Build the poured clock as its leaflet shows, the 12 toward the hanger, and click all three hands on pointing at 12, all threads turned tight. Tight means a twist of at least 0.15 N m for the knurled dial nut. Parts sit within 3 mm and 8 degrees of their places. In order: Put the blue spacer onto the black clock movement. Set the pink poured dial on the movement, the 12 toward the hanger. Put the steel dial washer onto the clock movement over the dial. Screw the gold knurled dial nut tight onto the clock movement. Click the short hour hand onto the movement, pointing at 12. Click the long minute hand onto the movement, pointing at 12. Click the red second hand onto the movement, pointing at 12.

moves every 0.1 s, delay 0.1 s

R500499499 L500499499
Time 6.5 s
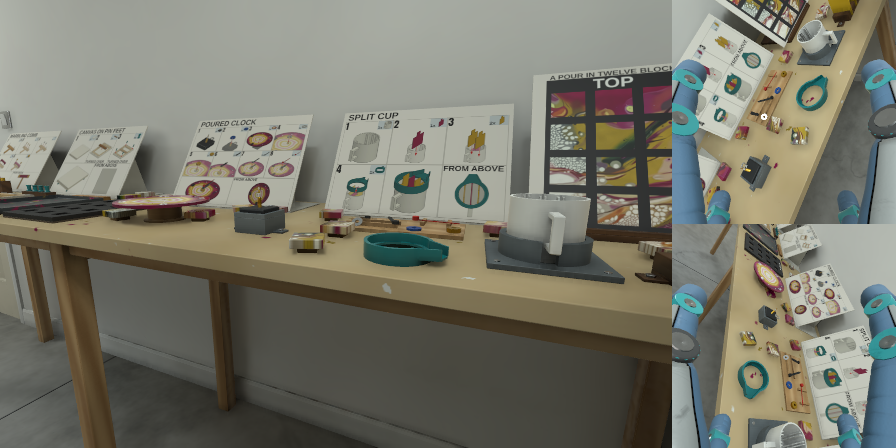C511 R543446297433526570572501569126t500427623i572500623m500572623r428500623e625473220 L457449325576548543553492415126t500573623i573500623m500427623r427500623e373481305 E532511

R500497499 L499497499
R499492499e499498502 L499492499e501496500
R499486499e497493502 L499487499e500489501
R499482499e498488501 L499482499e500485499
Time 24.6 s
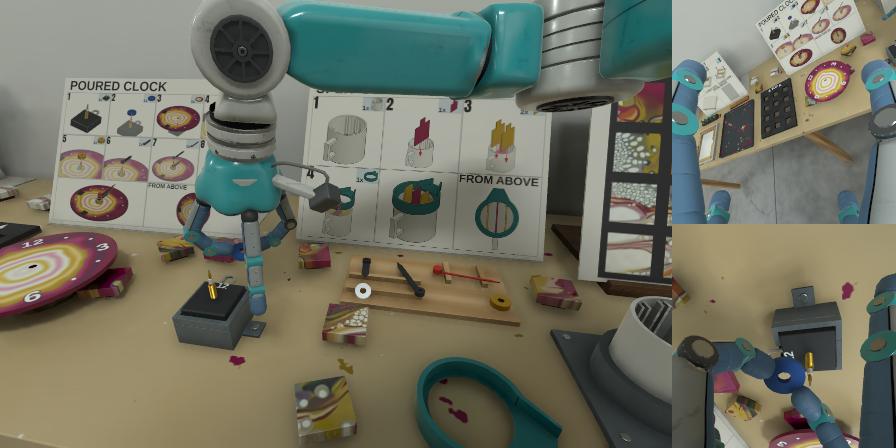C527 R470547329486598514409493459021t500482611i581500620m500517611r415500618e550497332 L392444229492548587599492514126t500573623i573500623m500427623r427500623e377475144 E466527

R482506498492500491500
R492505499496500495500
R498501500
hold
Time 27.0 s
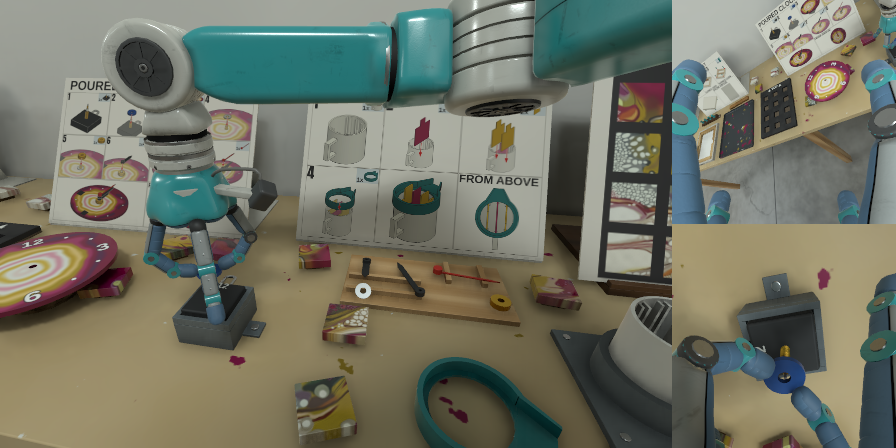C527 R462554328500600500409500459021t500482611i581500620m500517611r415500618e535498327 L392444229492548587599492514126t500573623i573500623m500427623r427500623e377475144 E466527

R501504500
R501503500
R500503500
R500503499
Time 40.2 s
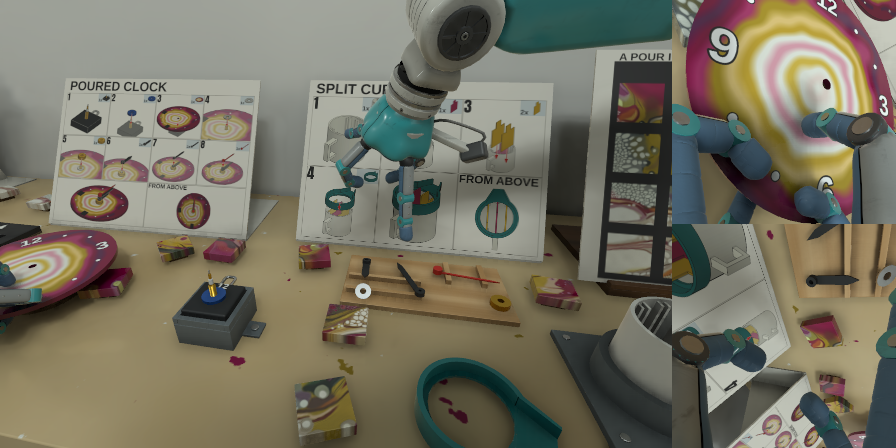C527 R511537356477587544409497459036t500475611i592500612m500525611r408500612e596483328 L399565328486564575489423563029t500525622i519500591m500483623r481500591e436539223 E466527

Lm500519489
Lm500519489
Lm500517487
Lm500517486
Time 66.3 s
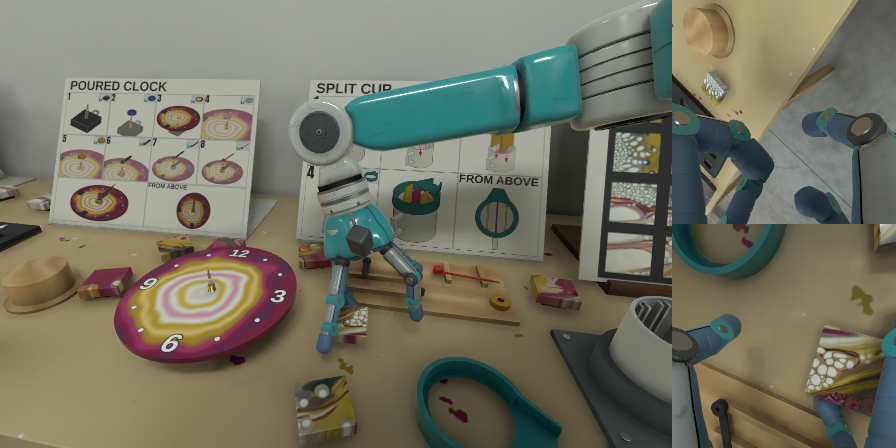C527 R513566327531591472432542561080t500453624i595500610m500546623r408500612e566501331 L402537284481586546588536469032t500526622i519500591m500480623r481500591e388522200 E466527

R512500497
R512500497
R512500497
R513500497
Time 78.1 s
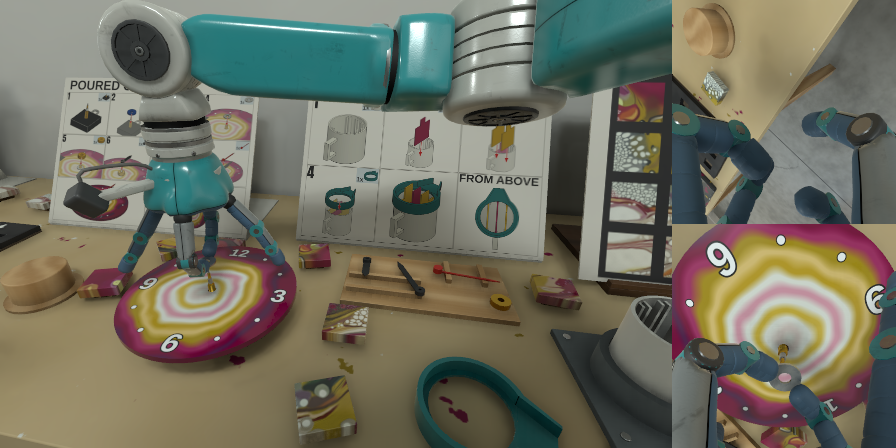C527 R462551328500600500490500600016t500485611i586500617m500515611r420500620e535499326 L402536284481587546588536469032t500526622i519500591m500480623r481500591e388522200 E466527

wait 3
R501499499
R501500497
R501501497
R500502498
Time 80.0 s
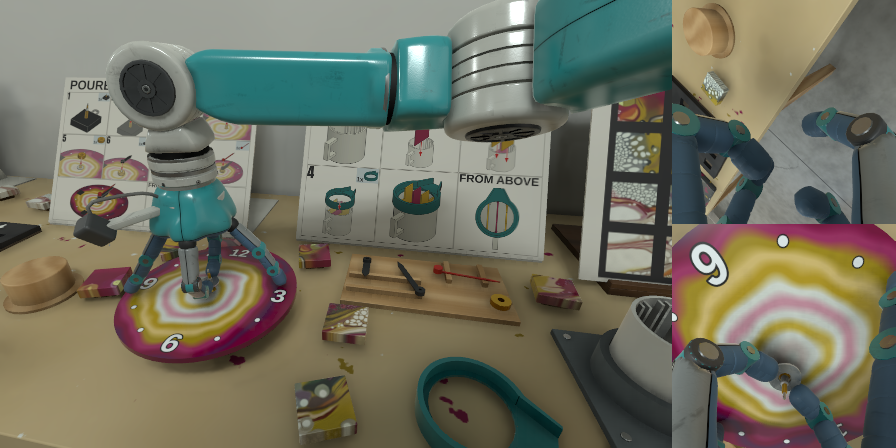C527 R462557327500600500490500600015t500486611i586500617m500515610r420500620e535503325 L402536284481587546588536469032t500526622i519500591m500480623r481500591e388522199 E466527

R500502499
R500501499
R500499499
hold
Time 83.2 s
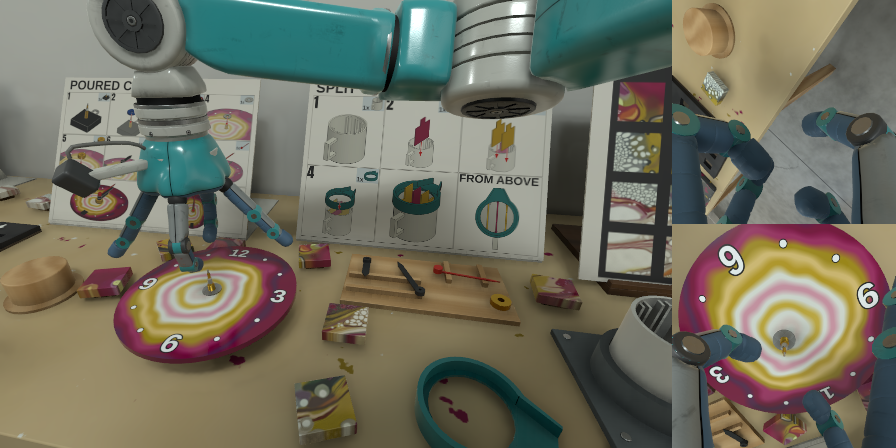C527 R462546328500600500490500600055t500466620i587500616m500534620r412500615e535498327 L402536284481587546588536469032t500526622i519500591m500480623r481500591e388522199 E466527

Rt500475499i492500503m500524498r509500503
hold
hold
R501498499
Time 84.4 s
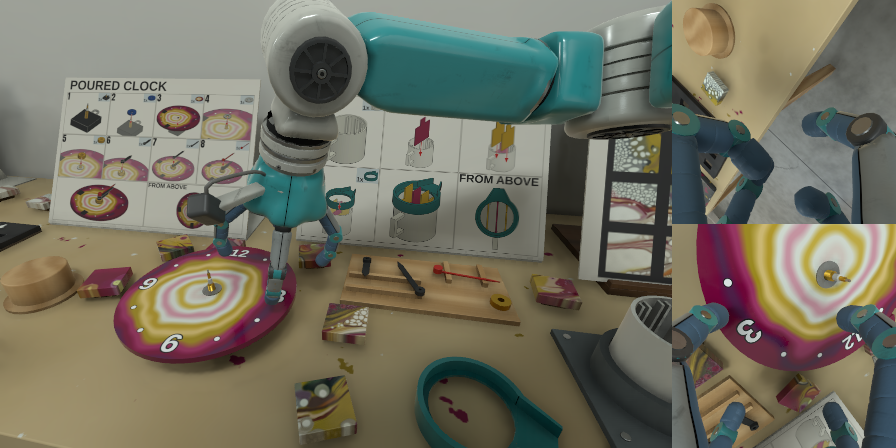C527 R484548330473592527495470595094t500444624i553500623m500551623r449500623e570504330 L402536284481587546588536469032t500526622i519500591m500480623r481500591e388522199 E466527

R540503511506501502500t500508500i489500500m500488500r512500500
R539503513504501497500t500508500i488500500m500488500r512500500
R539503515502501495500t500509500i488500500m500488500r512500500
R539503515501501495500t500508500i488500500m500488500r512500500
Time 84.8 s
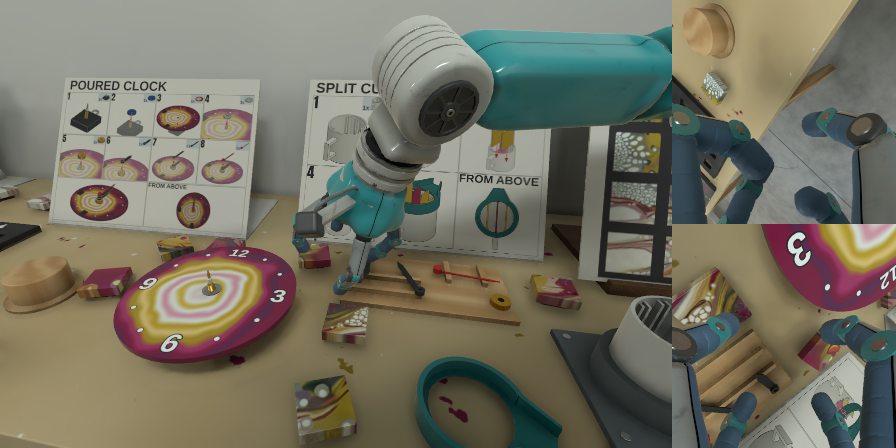C527 R502550335471588537497460592071t500453624i540500624m500538623r463500623e589500327 L402536284481587546588536469032t500526622i519500591m500480623r481500591e387522200 E466527

R539503512500501494500t500511500i487500500m500489500r510500500
R540503509498501493500t500512500i494500500m500495500r505500500
R541502504494501493500t500513500i494500500m500496500r504500500e524474492
R542502500490501493500t500503499i496500499m500497499r503500499
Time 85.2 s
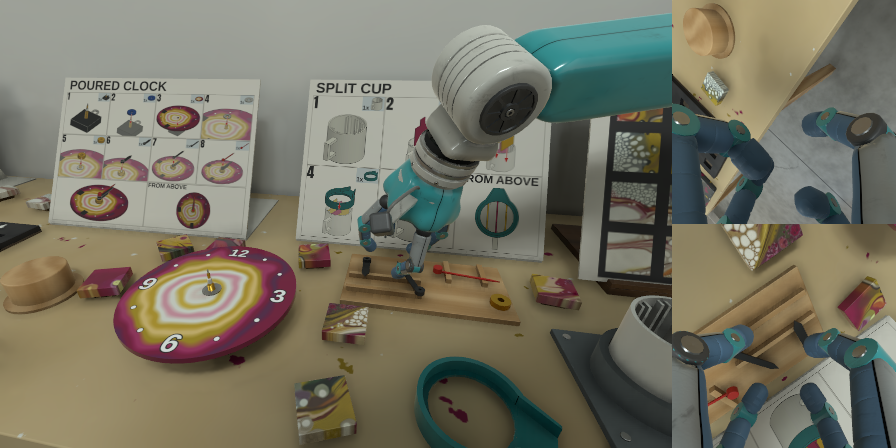C527 R519552341479590537494461592047t500465624i527500624m500526623r474500623e603492323 L402536284481586546588536469032t500526622i519500591m500480623r481500591e387522200 E466527

R541502495488500493500t500504498i490500497m500491497r509500497
R540502492486500492500t500502500i498500500m500499500r501500500
R540501491485500492500t500506499i495500498m500496499r504500499
R539501491485500493500t500507499i495500498m500495498r505500498
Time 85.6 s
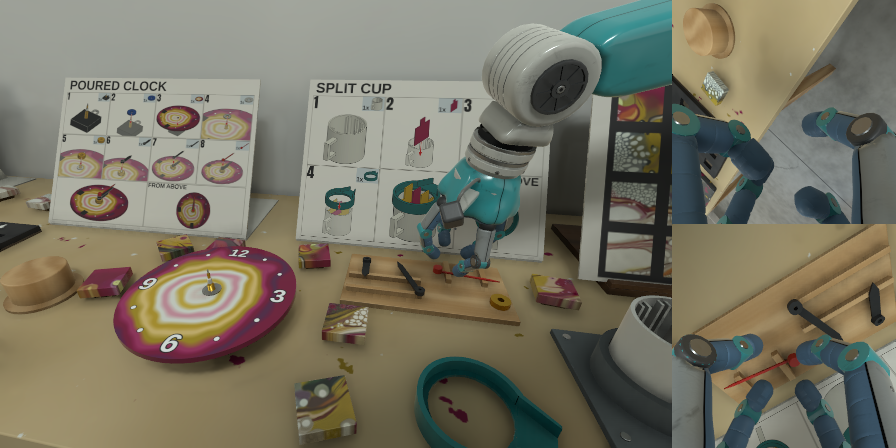C527 R538554339490597520491479597035t500472622i520500622m500520622r480500622e612480319 L402536284481586546588536469032t500526622i519500591m500480623r481500591e387522200 E466527

R534504492487500494500t500501501i503500501m500502501r498500501
R525508495491500495500t500501501m500504502r495500502
R514508497495500497500
Rr497500501
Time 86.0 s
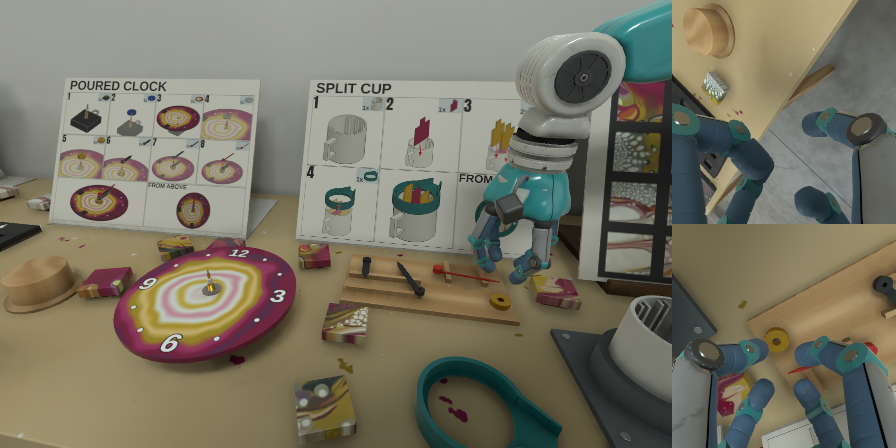C527 R552556335499600502490498600031t500476623i521500623m500521622r479500622e617474315 L402536284481586546588536469032t500526622i519500591m500480623r481500591e387522200 E466527

hold
Rm500501500
hold
hold
R500512500
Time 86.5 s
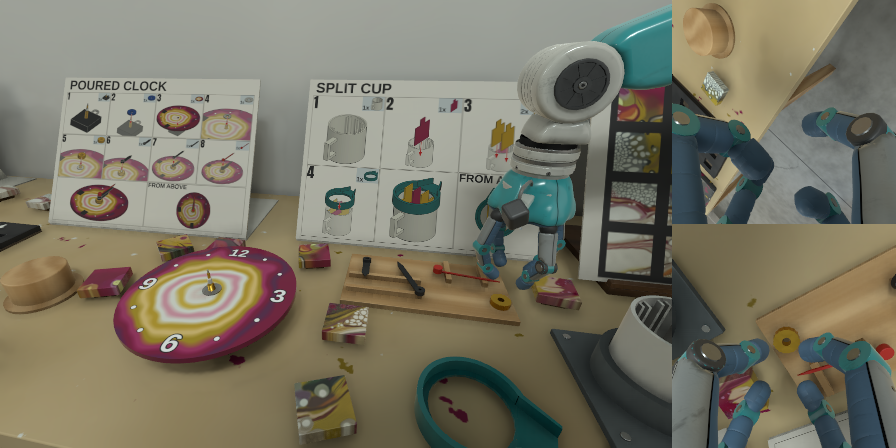C527 R554557335500600500490500600033t500477623i523500623m500523623r477500623e617474315 L402536284481586546588536469032t500526622i519500591m500480623r481500591e387522200 E466527

R500523501
R501523501
R501517500
R500511499
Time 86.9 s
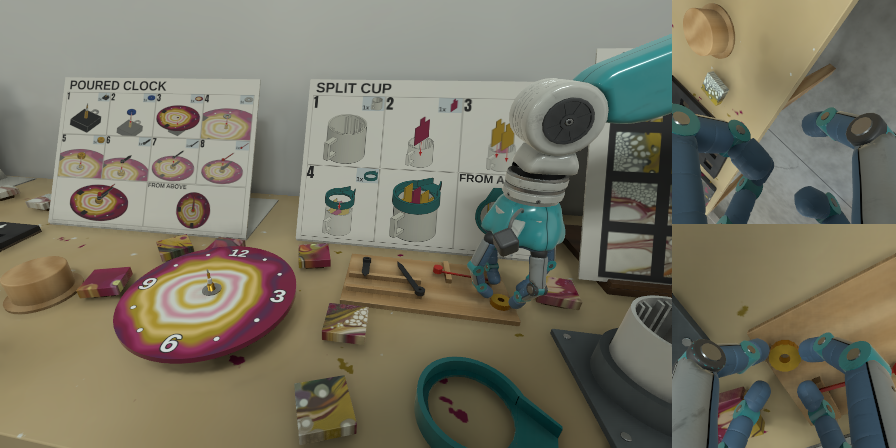C527 R554566335500600500490500600033t500477623i523500623m500524623r477500623e616479316 L402536284481587546588536469032t500526622i519500591m500480623r481500591e387522199 E466527

R500506499
R500502500
R500500500
hold
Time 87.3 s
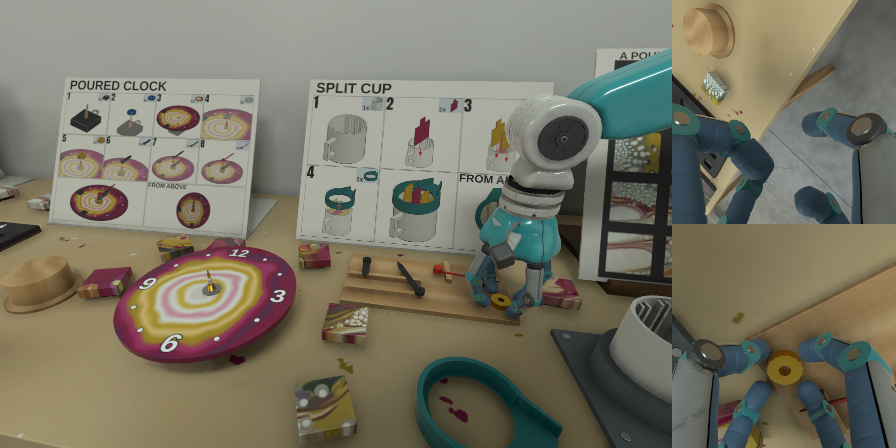C527 R554569336500600500490500600033t500477623i523500623m500523623r477500623e616482316 L402536284481586546588536469032t500526622i519500591m500480623r481500591e387522200 E466527

hold
Rt500505500i495500500m500495500r505500500
hold
Rt500505500i494500500m500494500r506500500
R501499499t500505500i494500500m500494500r506500500
Rm500496500r504500500
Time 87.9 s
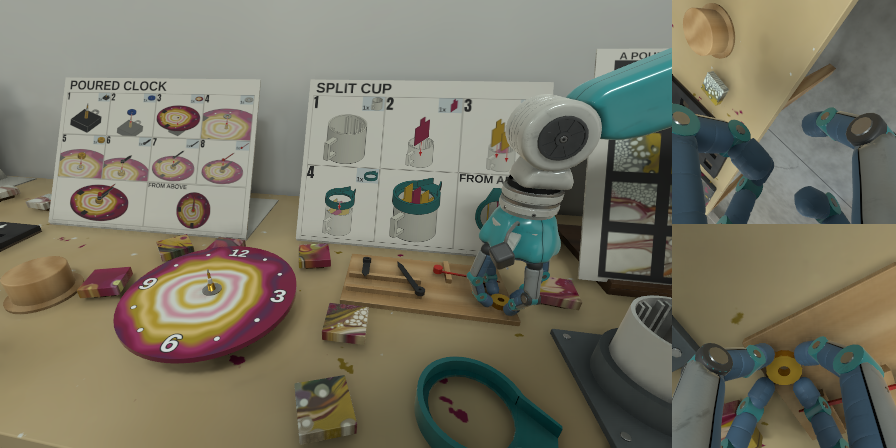C527 R553569336500600500490500600023t500482623i519500624m500519624r481500623e616482316 L402536284481586546588536469032t500526622i519500591m500480623r481500591e387522200 E466527

Rt500506497i490500495m500490495r510500495
Rt500512493i481500489m500481489r518500489
Rt500516490i476500485m500476485r523500485
R500497500m500478486r522500487
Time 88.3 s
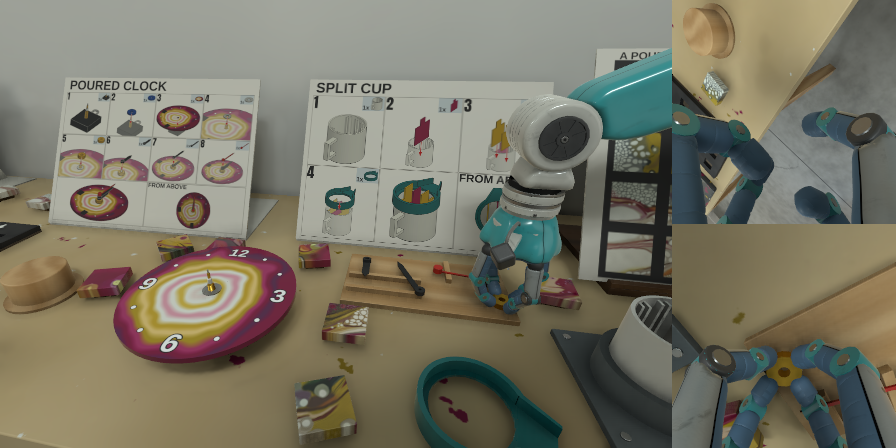C527 R554569335500600500490500600018t500484623i516500623m500516623r485500622e616482316 L402536284481587546588536469032t500526622i519500591m500480623r481500591e387522199 E466527

R500493500
R498487500501498500500
R495482500502494501500m500478487
R486482502505483502500
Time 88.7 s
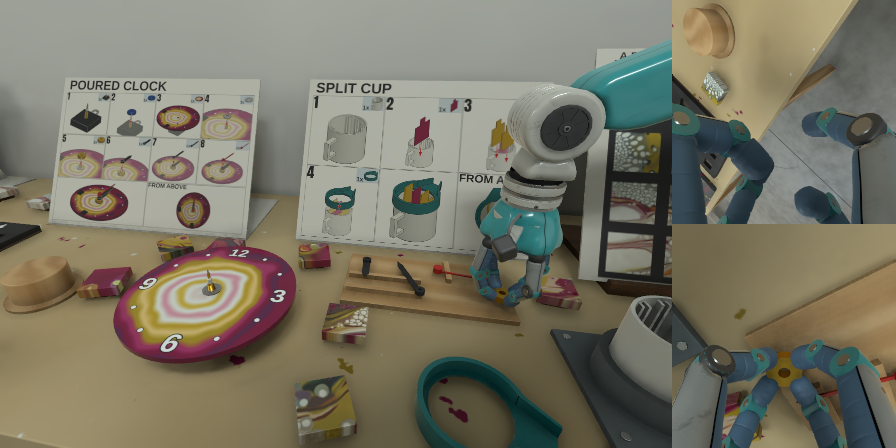C527 R553565336500600501488499599017t500485622i516500623m500515622r485500622e616481316 L402536284481586546588536469032t500526622i519500591m500480623r481500591e387522200 E466527

R474487503511469503500
R466491505515460502500
R464493505517458501500
R463493505518457499500e483511511
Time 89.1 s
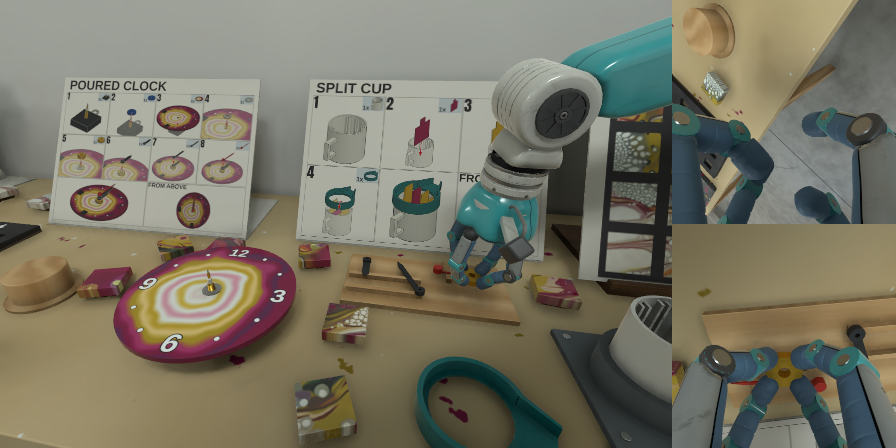C527 R541560338492598517443481580017t500485622i516500623m500515622r485500622e613481318 L402536284481586546588536469032t500526622i519500591m500480623r481500591e387522200 E466527

R465493504518458496500e482509512
R465493502517459494500e479511512
R467493499515459492500e478508512
R469493497514460490500
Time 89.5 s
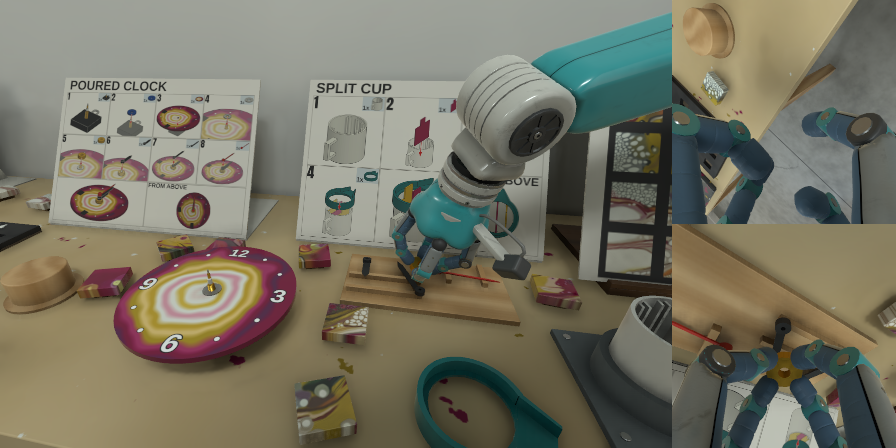C527 R525558340482592535407473524017t500485622i516500623m500515622r485500622e605486323 L402537284481587546588536469032t500526622i519500591m500480623r481500591e388522199 E466527

R469493495513460489500
R470493492511460488500
R472493491510460488500
R472493490510460488500
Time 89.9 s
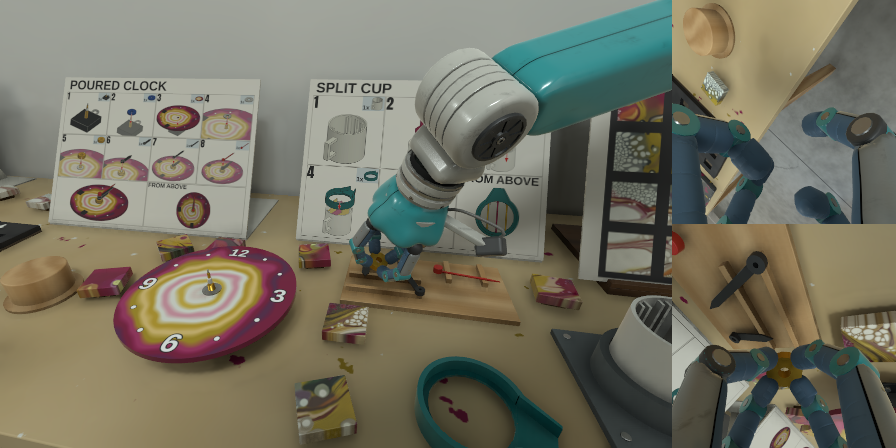C527 R511555337475589539408491461017t500485622i516500623m500515622r485500622e595487328 L402536284481586546588536469032t500526622i519500591m500480623r481500591e387522200 E466527

R472492490510461488500
R471492490511461487500e471490511
R471493491511460487500e469487510
R471493491510460486500
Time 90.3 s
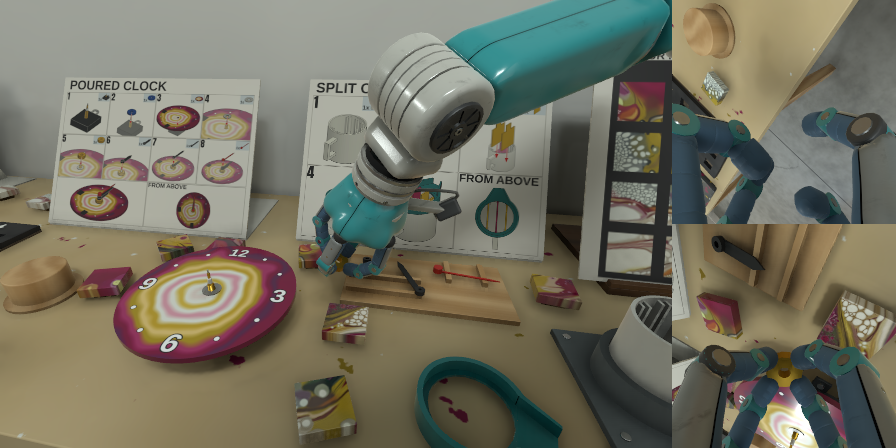C527 R498552333469588536448516416017t500485622i516500623m500515622r485500622e583485333 L402536284480586546588536469032t500526622i519500591m500480623r481500591e387522200 E466527

R471492492508461485500
R469492493506460483500
R468492495503459481500
R468492496501459480500
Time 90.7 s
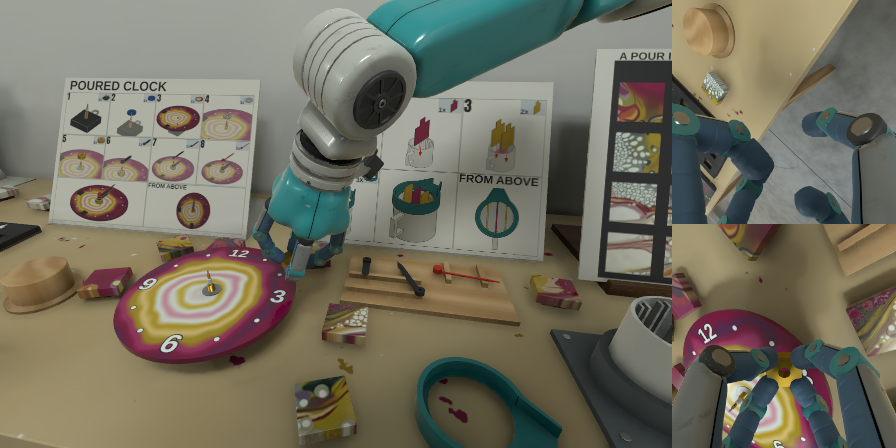C527 R485550330472592528510532406017t500485622i516500623m500515622r485500622e568478336 L402537284480586546588536469032t500526622i519500591m500480623r481500591e387522199 E466527

R467491497498458480500
R468491497495458481500
R467491497493457483500
R471495497492460486500
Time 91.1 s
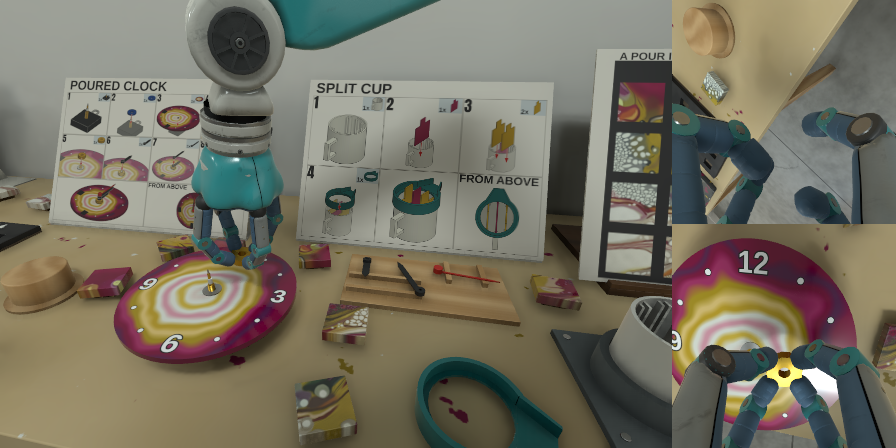C527 R470547329488599511571516431017t500485622i516500623m500515622r485500622e547470335 L402537284480586546588536469032t500526622i519500591m500480623r481500591e388522199 E466527

R477501497493468490500
R486504498495480495500
R495502499498491498500
Rr520500488
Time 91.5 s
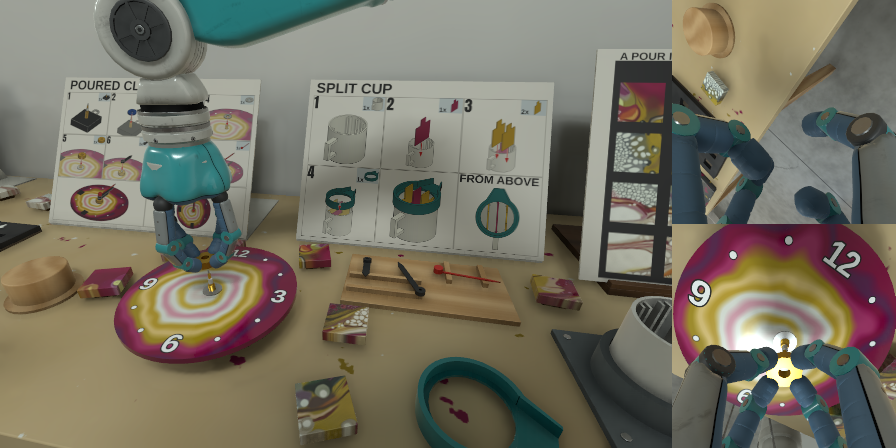C527 R462548327500600499594500465017t500485622i516500623m500515622r485500622e532473331 L402537284481587546588536469032t500526622i519500591m500480623r481500591e388522199 E466527

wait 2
R501499500
R502501500
R502503499
R502504499
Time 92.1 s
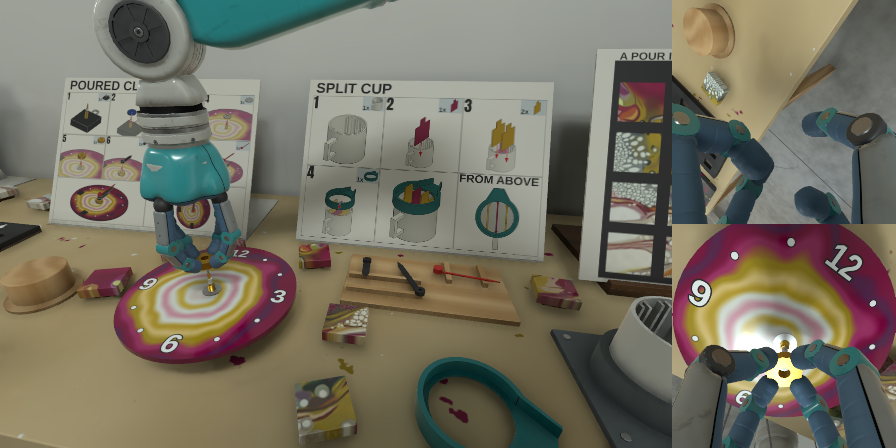C527 R462548328500600500594500466017t500485622i516500622m500515622r485500622e532473331 L402537284481587546588536469032t500526622i519500591m500480623r481500591e388522199 E466527

R501504499
R500504499
R500504499
R501504500
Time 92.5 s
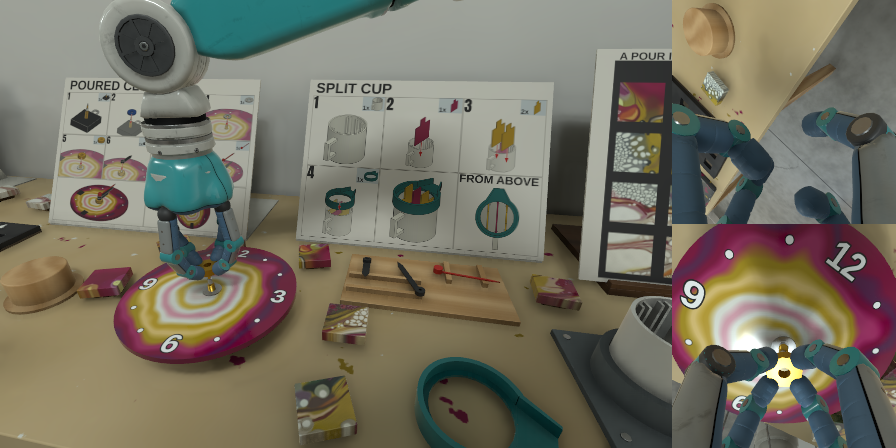C527 R462550328500600500594500466017t500485622i516500622m500515622r485500622e532475330 L402537284481587546588536469032t500526622i519500591m500480623r481500591e388522199 E466527

R501504500
R501504499
R501504499
R501504499
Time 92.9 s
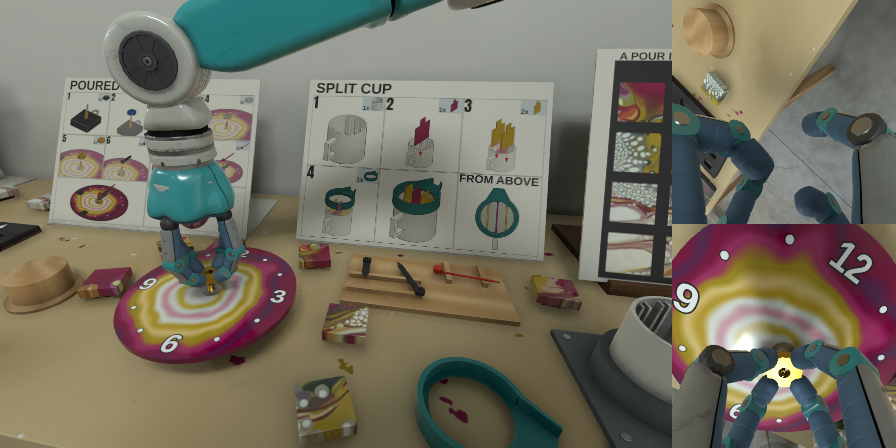C527 R462553328500600500594500466017t500485622i516500622m500515622r485500622e532476330 L402537284481587546588536469032t500526622i519500591m500480623r481500591e388522199 E466527

R500504499
R500503499
R501502499
R501501499
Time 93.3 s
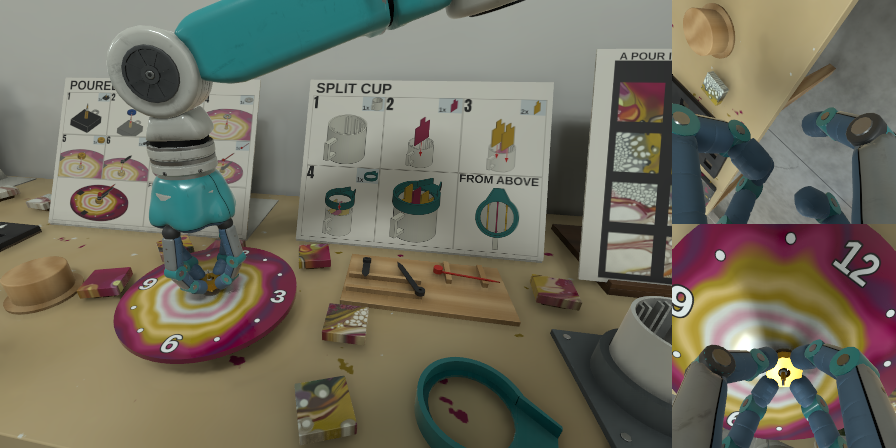C527 R462555328500600500594500465017t500485622i516500622m500515622r485500622e531478330 L402537284481587546588536469032t500526622i519500591m500480623r481500591e388522199 E466527

R500500499
hold
hold
hold
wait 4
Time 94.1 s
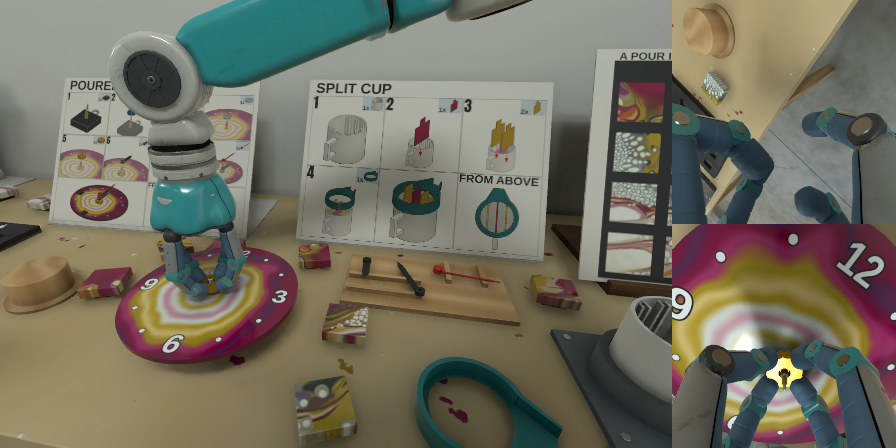C527 R462556328500600500594500466017t500485622i516500622m500516622r485500622e531478330 L402537284481587546588536469032t500526622i519500591m500480623r481500591e387522199 E466527

hold
R501499500500522499500
R501499499500544499500i478499487m501479487r519499489
R501499499501552499500
R501499499501552500500e498498500
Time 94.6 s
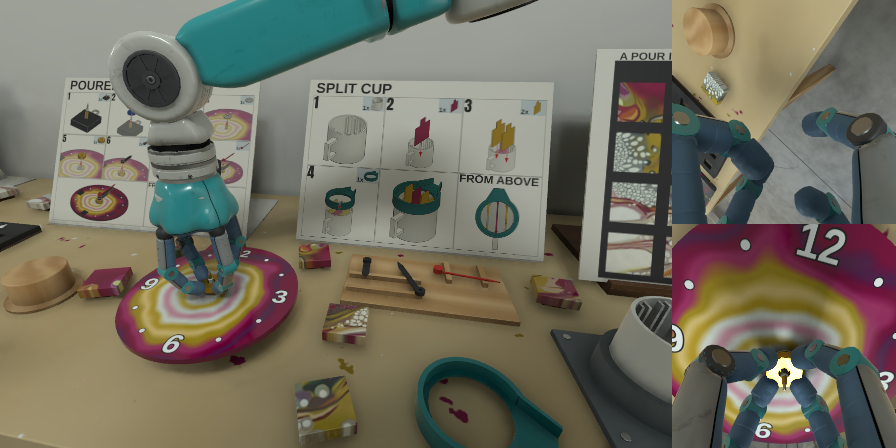C527 R462556328500600500571500430017t500485622i516500622m500515622r485500622e531479330 L402537284481587546588536469032t500526622i519500591m500480623r481500591e388522199 E466527

R501499499500553500500
R501499499500553500500
R501499499500552499500
R500499499500553499500t500514492i479499487m501480488e497499499
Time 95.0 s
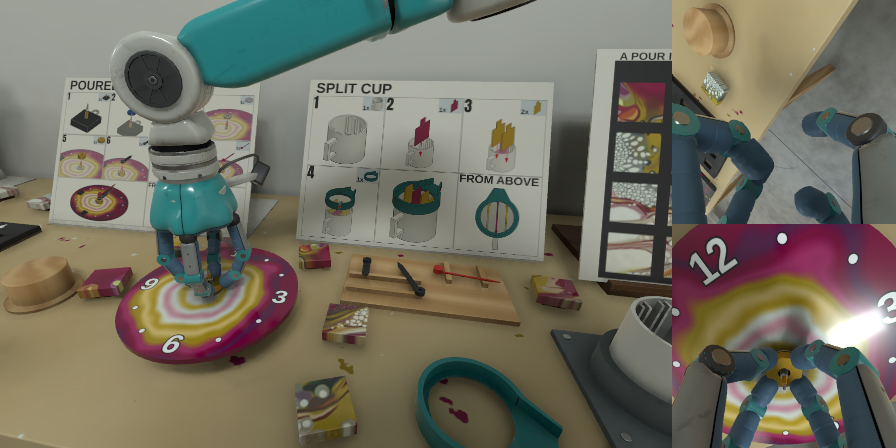C527 R462556328499600500500500400017t500485622i516500622m500515622r485500622e532478330 L402537284481587546588536469032t500526622i519500591m500480623r481500591e388522199 E466527

R500499499500553499500
R500499499501553500500
R500499499501553500500
R500499499500552500500e499499500
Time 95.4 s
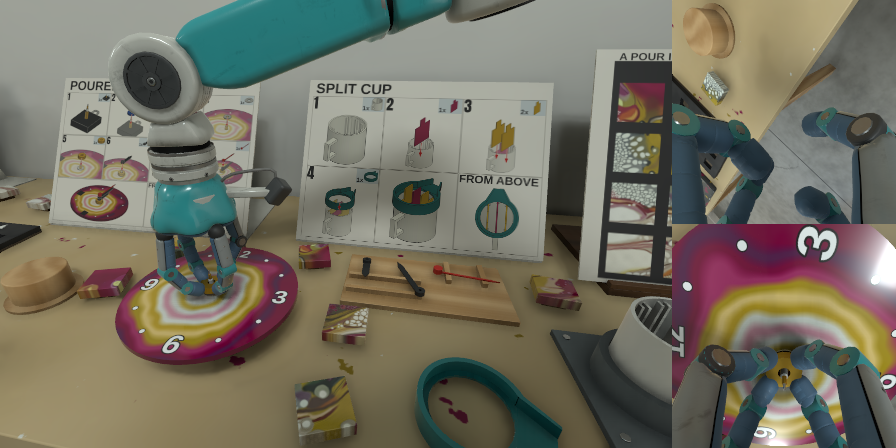C527 R462556328500600500428500431017t500485622i516500622m500515622r485500622e531478330 L402537284481586546588536469032t500526622i519500591m500480623r481500591e388522199 E466527

R500499499500552499500
R500499499500553499500
R500499499500552500500
R500499499501552500500i479499488r519499490e500498500
